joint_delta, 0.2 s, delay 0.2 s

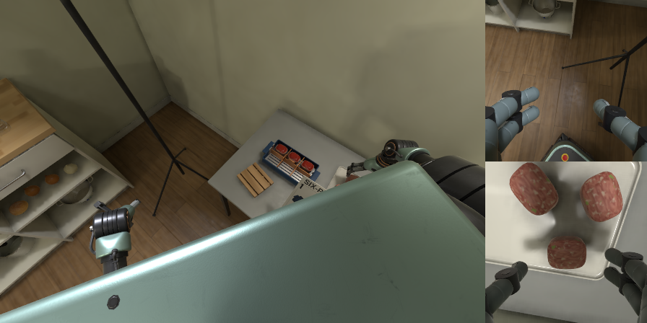R joints -26 58 67 -108 53 107, 239 -637 90, 1 1 -100, 68 74 2, 85, tips 0 -52 145, 12 51 147, -12 50 147. L joints -20 6 115 -13 -71 130, 399 326 169, 41 29 -87, 58 -82 0, 59, tips 0 39 145, 12 -37 147, -12 -38 147. Torso joints 935. Base. Camera 110 -24 877, 43 -16 -89, -35 -94 0

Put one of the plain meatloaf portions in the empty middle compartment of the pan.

R508492494490503499501t500500500i500500500m500500500 Lt500500500i500500500m500500500 B500500500
